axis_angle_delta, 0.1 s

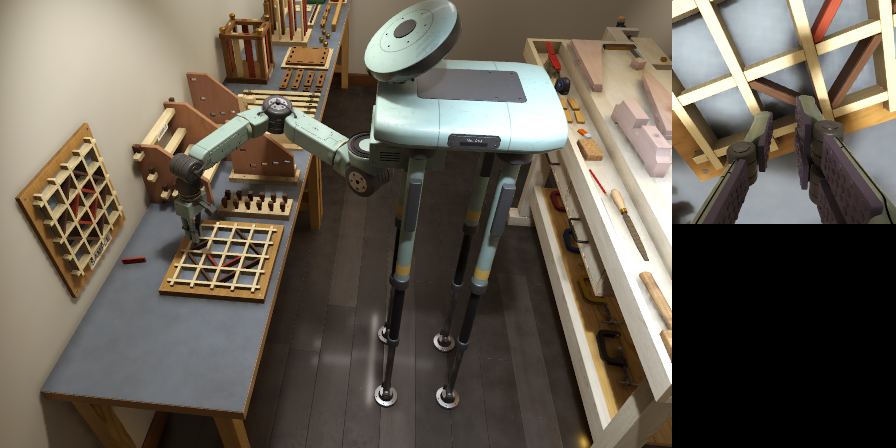R 750 141 71, 9 4 -100, 35 94 6, 17. Base. Camera 189 1202 1133, 8 -73 -68, -99 -11 -1

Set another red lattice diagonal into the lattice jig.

position: 6.0 2.5 0.0; rotation: -0.10 -0.26 0.96 12.0
base: 0.0 0.0 0.0
